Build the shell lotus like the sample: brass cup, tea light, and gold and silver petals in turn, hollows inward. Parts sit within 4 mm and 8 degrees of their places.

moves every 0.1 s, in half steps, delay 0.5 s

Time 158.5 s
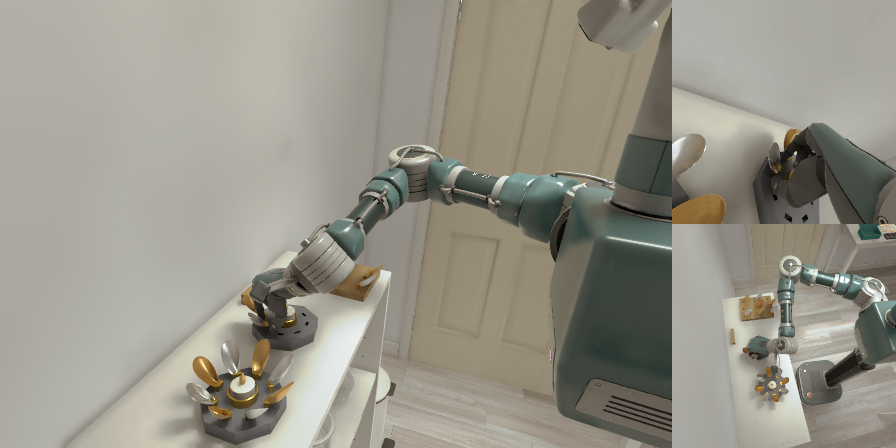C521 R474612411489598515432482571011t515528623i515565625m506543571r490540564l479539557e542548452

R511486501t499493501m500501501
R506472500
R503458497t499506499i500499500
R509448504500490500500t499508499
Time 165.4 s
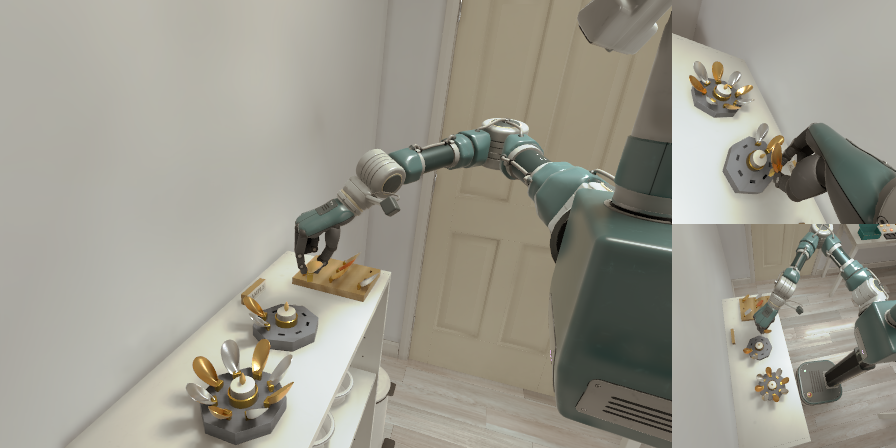C521 R491590421485599503405487471002t514535624i516558625m507545563r490542556l478542551e592534473

R503538497
R503518497
R501506496
hold
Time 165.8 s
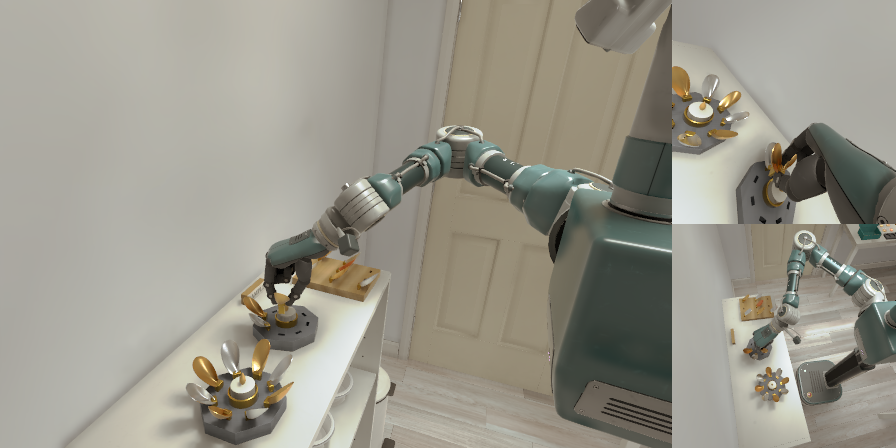C521 R481598408486599504401486498002t514535624i516558625m507545563r490542556l478542551e568538468

hold
R505502496499500502500
R507504496
R505506496499500502500
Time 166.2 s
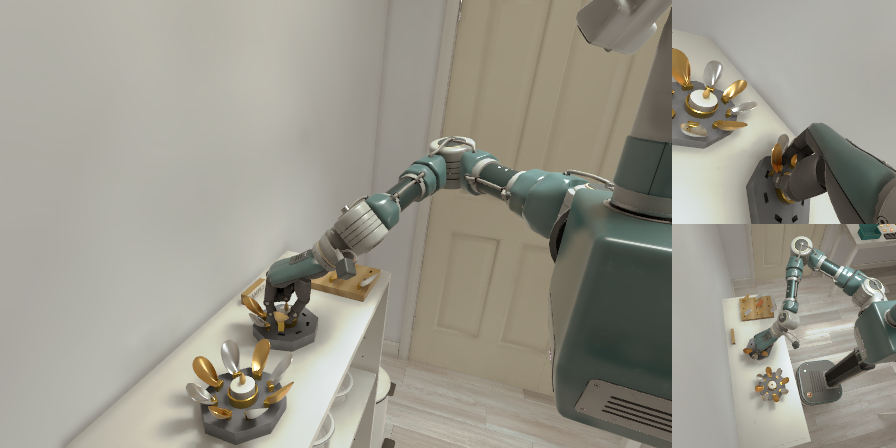C521 R481607407486599503401486501002t514535624i516558625m507545563r490542556l478542551e565544467

R501506498
R498506499
R498504499
R499506496
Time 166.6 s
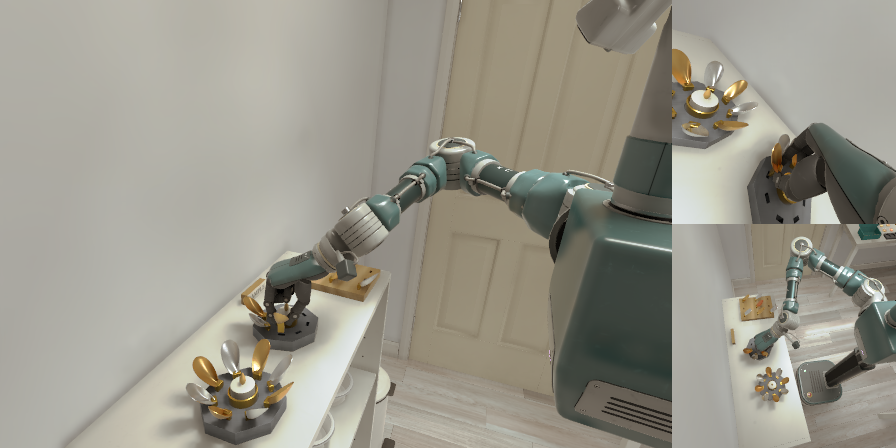C521 R481608407485599503401485501002t514535624i516558625m507545563r490542556l478542551e565545467

R503508495
hold
hold
hold
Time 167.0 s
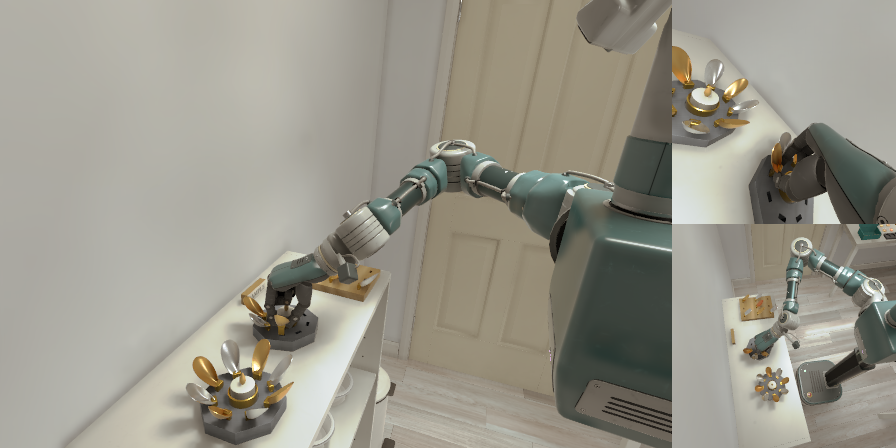C521 R481609407484599502401484502002t514535624i516558625m507545563r490542556l478542551e566546468

R501504498
R501510498
R501510498
R501508496e500498500
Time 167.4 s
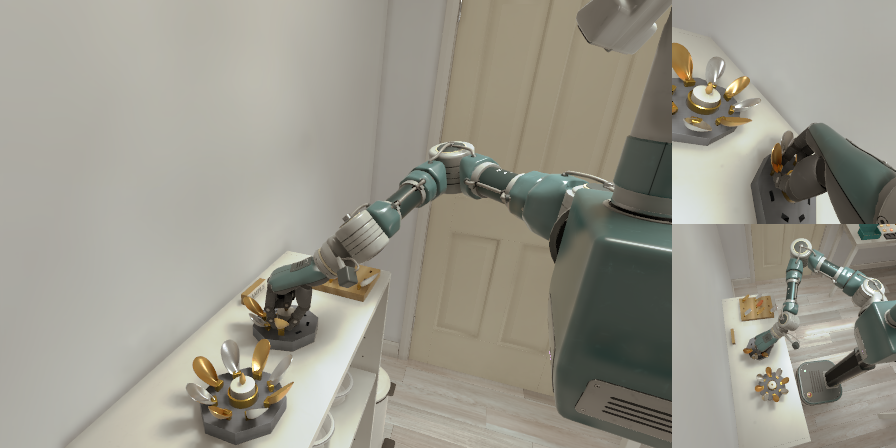C521 R481610407484599502401484501002t514535624i516558625m507545563r490542556l478542551e566547468

hold
hold
hold
Rt502508498i502492497
R501500498t500499500i500499500
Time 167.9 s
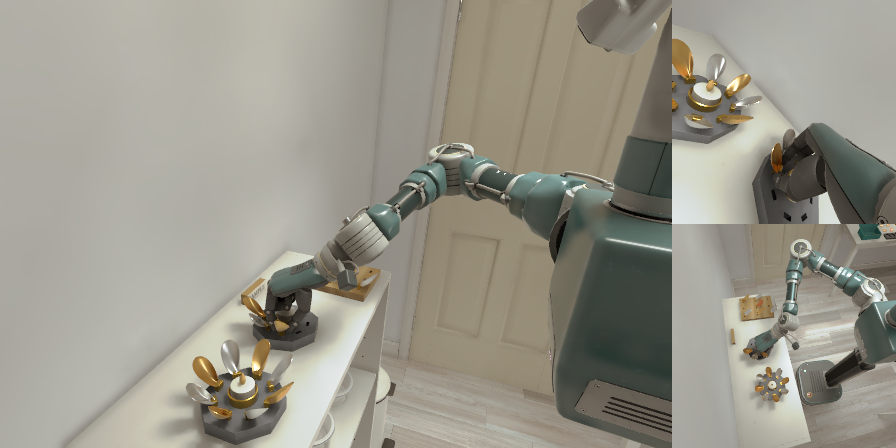C521 R481612407484599502401484501002t514535624i516558625m507545563r490542556l478542551e566548468

Ri500501500
Rt500498500i499501500
Rt500497500i500501499
Rt500496500i500502499
Rt500495500i500504499
